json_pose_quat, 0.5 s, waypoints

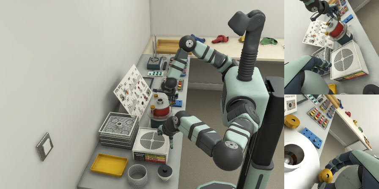R 407 -229 212, -1 0 -100, -33 -95 1, 24, tips 13 20 104, 20 57 105, 5 56 105, -8 34 56. L 386 202 294, 0 0 -100, -50 87 0, 81, tips 13 11 103, 18 -89 104, 3 -90 105, -11 -90 102. Base. Camera 290 1048 1118, 20 -81 -55, -98 -20 -5
{"right": {"position": [0.407, -0.229, 0.212], "rotation": [0.002, 0.986, -0.165, -0.004], "gripper": 0.024, "thumb": [0.013, 0.020, 0.104], "index": [0.020, 0.057, 0.105], "middle": [0.005, 0.056, 0.105], "ring": [-0.008, 0.034, 0.056]}, "left": {"position": [0.386, 0.202, 0.294], "rotation": [0.001, -0.257, 0.967, 0.000], "gripper": 0.081, "thumb": [0.013, 0.011, 0.103], "index": [0.018, -0.089, 0.104], "middle": [0.003, -0.090, 0.105], "ring": [-0.011, -0.090, 0.102]}, "base": [0.000, 0.000, 0.000]}

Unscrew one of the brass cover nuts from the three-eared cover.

{"right": {"position": [0.407, -0.230, 0.211], "rotation": [0.003, 0.989, -0.148, -0.003], "gripper": 0.005, "thumb": [0.015, 0.041, 0.098], "index": [0.019, 0.047, 0.102], "middle": [0.005, 0.047, 0.102], "ring": [-0.008, 0.034, 0.053]}, "left": {"thumb": [0.013, 0.010, 0.103], "index": [0.018, -0.090, 0.104]}}
